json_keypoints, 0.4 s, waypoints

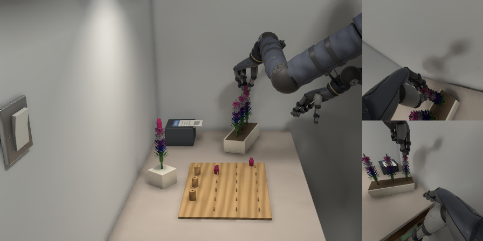R 335 -147 104, 34 37 -86, 78 -63 3, 96, tips 15 -12 123, 21 106 124, 4 106 125, -13 107 122, -28 104 102. L 557 -143 208, 6 -4 -100, -88 47 -7, 5, tips 15 -37 124, 24 -57 124, 6 -57 125, -10 -43 56, -22 -42 51. Camera 115 1602 652, 36 -88 -30, -93 -37 -5
{"right": {"points": [294.3, -192.2, 207.8, 289.7, -110.7, 102.5, 379.6, -183.9, 105.8], "thumb": [15.0, -12.1, 123.1], "index": [21.1, 105.7, 124.2], "middle": [3.9, 106.3, 125.3], "ring": [-12.5, 106.7, 121.6], "little": [-28.2, 104.4, 102.2]}, "left": {"points": [549.9, -138.3, 327.7, 545.6, -137.4, 207.1, 567.6, -149.1, 208.8], "thumb": [15.0, -37.3, 124.0], "index": [23.7, -57.1, 124.2], "middle": [5.6, -57.3, 124.6], "ring": [-10.0, -42.6, 55.8], "little": [-21.7, -42.3, 50.7]}}

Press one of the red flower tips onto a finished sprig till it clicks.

{"right": {"points": [295.0, -192.2, 207.7, 290.4, -110.7, 102.4, 380.2, -184.0, 105.6], "thumb": [14.9, -12.0, 123.1], "index": [21.1, 105.6, 124.3]}, "left": {"points": [550.3, -138.2, 321.8, 547.6, -137.8, 201.4, 565.2, -147.1, 202.7], "thumb": [17.1, -58.7, 115.2], "index": [21.4, -46.8, 120.3], "middle": [5.7, -47.0, 119.9], "ring": [-10.1, -42.8, 55.5], "little": [-21.3, -42.3, 50.7]}}
